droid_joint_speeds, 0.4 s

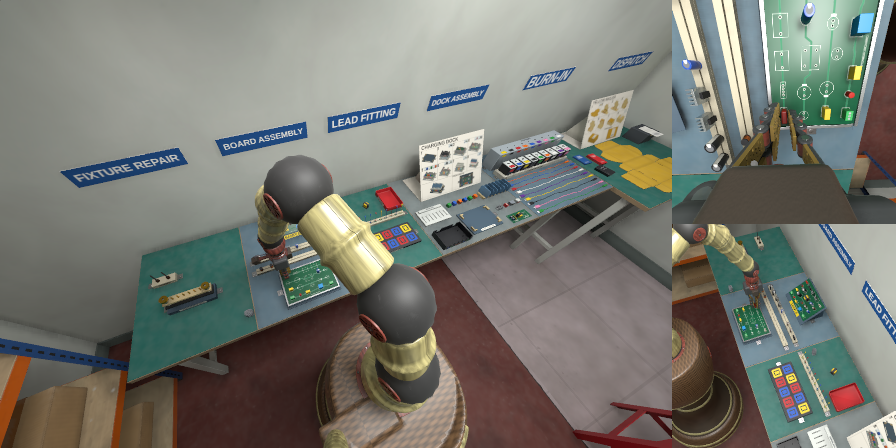R joints -19 21 36 97 -1 26 113, 517 165 847, 0 -1 -100, -100 6 0, 13. Torso joints 257. Base. Camera 46 162 1741, 55 -27 -79, -43 -90 0

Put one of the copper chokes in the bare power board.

[0.00, -0.03, -0.01, 0.02, 0.00, 0.02, 0.00, 0.90, 0.000, 0.000, 0.000, 0.000]
